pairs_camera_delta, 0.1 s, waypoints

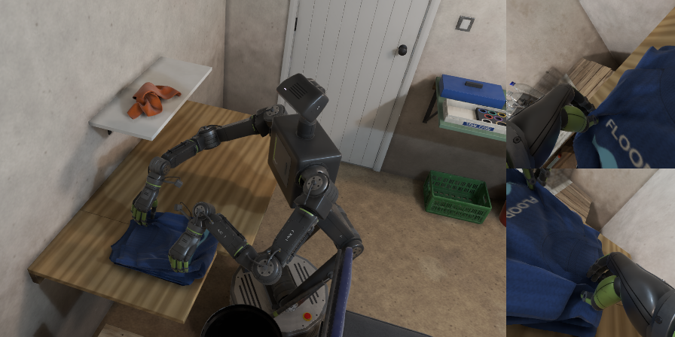R -415 204 1661, -10 79 61, -46 51 -73, 28, tips 15 26 124, 21 70 126, 4 68 125, -13 69 122, -29 68 110. L -267 346 1477, -15 83 54, 54 -39 74, 0, tips 16 -38 125, 21 -54 127, 4 -51 127, -13 -47 122, -28 -49 109. Base. Camera 1327, 7 -76 -65

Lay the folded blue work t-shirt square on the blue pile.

R: position x=-1 y=+1 z=-1 rotation rx=-0.1 ry=+0.6 rz=+0.3 grip=+5 thumb thumb_x=+0 thumb_y=-3 thumb_z=+0 index index_x=+0 index_y=+1 index_z=+0 middle middle_x=+0 middle_y=+2 middle_z=+0 ring ring_x=+0 ring_y=+1 ring_z=+0 little little_x=+1 little_y=+4 little_z=-1 | L: position x=+0 y=+0 z=+0 thumb thumb_x=+6 thumb_y=-48 thumb_z=-30 index index_x=-2 index_y=+28 index_z=-14 middle middle_x=+1 middle_y=+17 middle_z=-10 ring ring_x=+0 ring_y=+1 ring_z=+0 little little_x=+0 little_y=+0 little_z=+0 | base forward=+0 left=+0 turn_left=+0.0
